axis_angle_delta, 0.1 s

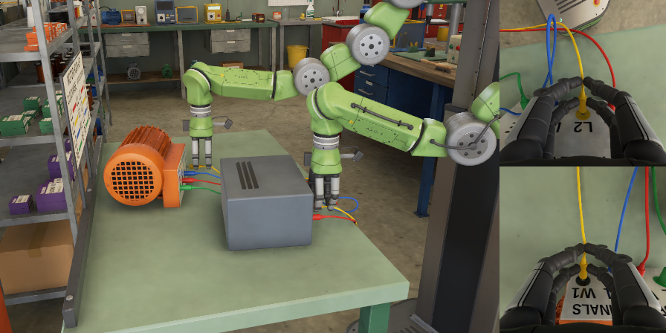R 556 -460 54, 1 -1 -100, 40 91 0, 0, tips 18 -3 147, 18 9 147, -18 12 146, -18 -11 146. L 404 -70 53, 0 0 -100, 39 92 0, 0, tips 18 7 147, 18 -9 147, -18 -12 146, -18 12 146. Base. Camera 1027 744 558, -43 -82 -37, -88 47 -1

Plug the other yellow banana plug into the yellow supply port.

right position: 0.3 -0.2 0.1; rotation: -0.54 -0.83 -0.09 0.1; gripper: 0.0; thumb: 0.0 1.6 -0.9; index: 0.0 -2.4 -1.2; middle: 0.0 -2.1 -1.0; ring: 0.0 2.0 -1.0
left position: 0.2 -0.1 0.0; thumb: 0.0 -1.6 -0.9; index: 0.0 2.4 -1.3; middle: 0.0 2.1 -1.0; ring: 0.0 -2.1 -1.0
base: 0.0 0.0 0.0
